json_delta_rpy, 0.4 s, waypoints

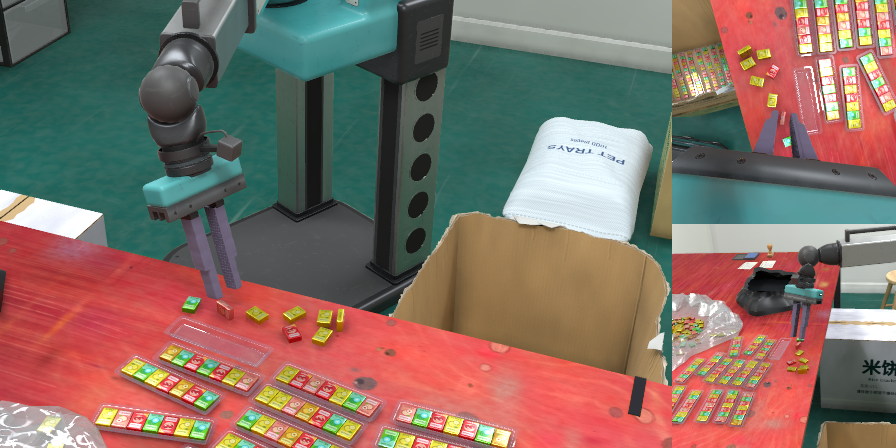R 584 564 53, -2 33 -94, 100 7 0, 22. Camera 1185 1453 833, -57 -62 -54, -75 66 2

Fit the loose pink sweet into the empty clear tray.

{"arm": {"position": {"x": -0.9, "y": 1.3, "z": -26.8}, "rotation": {"roll": -0.2, "pitch": 0.3, "yaw": 0.3}}}
